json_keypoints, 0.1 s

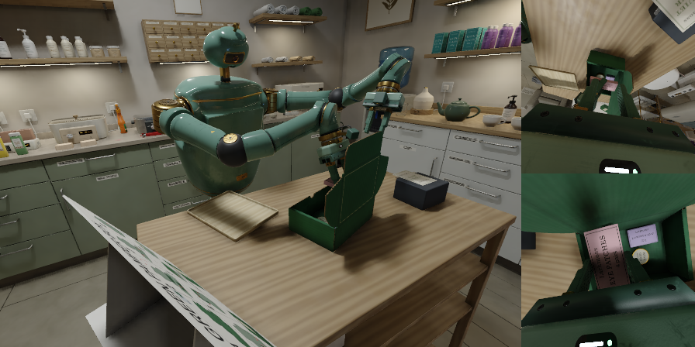R 601 42 126, 39 -2 -92, -1 -100 1, 56. L 604 219 249, -1 -46 -89, 100 0 -1, 35. Camera 922 -598 444, -68 63 -38, 70 72 -5
{"right": {"points": [554.7, 43.9, 236.7, 601.9, 80.1, 125.7, 601.1, 4.1, 126.7]}, "left": {"points": [605.4, 273.9, 355.6, 631.7, 218.8, 248.7, 576.9, 218.9, 249.2]}}

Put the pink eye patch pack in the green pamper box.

{"right": {"points": [555.4, 44.3, 236.2, 602.3, 76.4, 125.1, 601.6, 8.1, 126.1]}, "left": {"points": [605.1, 274.3, 342.2, 631.6, 219.1, 235.5, 576.7, 219.3, 235.9]}}
